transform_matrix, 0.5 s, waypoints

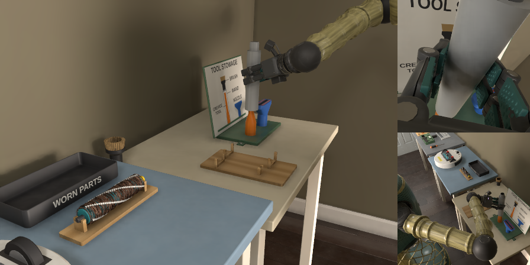R 714 -382 981, 77 -52 -38, -56 -83 0, 44. Camera 421 852 1230, 35 -87 -34, -93 -37 -1
matrix: 0.313 -0.560 0.767 0.714 -0.212 -0.829 -0.518 -0.382 0.926 -0.001 -0.378 0.981; gripper: 0.044

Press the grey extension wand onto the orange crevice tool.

matrix: 0.314 -0.558 0.769 0.714 -0.213 -0.830 -0.515 -0.381 0.925 -0.002 -0.379 0.926; gripper: 0.034
